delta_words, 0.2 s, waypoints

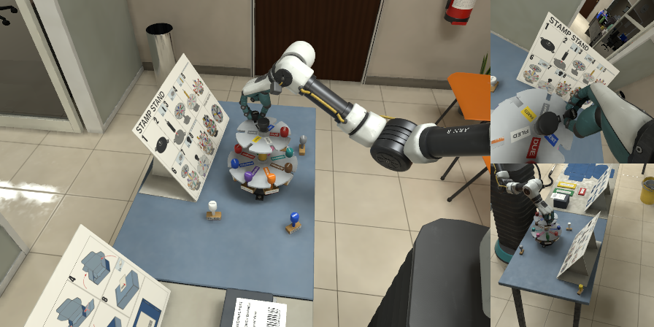R 20 655 850, -1 100 2, -92 -1 40, 15, tips 15 32 124, 24 61 125, 6 62 125, -10 43 56, -22 42 51. Base. Camera 888, -1 71 71, 100 1 0

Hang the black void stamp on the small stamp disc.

R down 8 near 2 tipaway 0 close 15t502521493i498489496m500490495r499499500l501499501 B500500500
